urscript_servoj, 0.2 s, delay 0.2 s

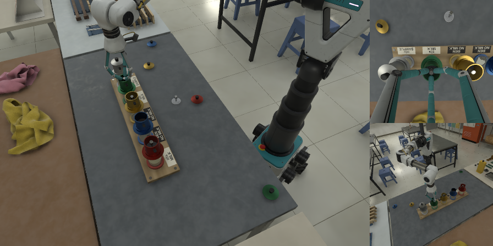R joints 104 62 -113 74 98 -81 -26, 597 -571 160, 0 0 -100, 81 59 0, 14, tips 0 -14 198, 12 6 198, -12 6 199. Torso joints 403. Base. Camera 998 184 860, -44 -44 -78, -69 73 -2
servoj([1.8097, 1.0811, -1.9648, 1.2878, 1.7184, -1.4102, -0.4524])
rq_move(235)
set_thumb([0.000, -0.014, 0.198])
set_index([0.012, 0.006, 0.198])
set_middle([-0.012, 0.006, 0.199])
set_torso([0.403])
set_base([0.000, 0.000, 0.0000])

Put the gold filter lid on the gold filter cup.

servoj([1.8328, 1.0842, -1.9511, 1.2896, 1.7174, -1.4453, -0.4523])
rq_move(229)
set_thumb([0.000, -0.015, 0.199])
set_index([0.014, 0.007, 0.199])
set_middle([-0.014, 0.007, 0.200])
set_base([0.000, 0.000, -0.0001])
